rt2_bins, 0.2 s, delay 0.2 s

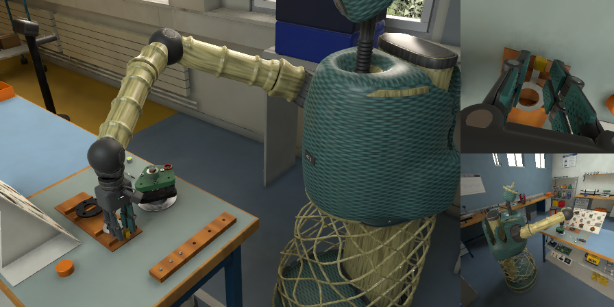R 793 34 45, 0 0 -100, 87 49 0, 29. Base. Camera 791 950 805, -28 -80 -53, -94 35 -3

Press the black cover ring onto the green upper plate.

0 128 128 128 128 128 128 255 128 128 128
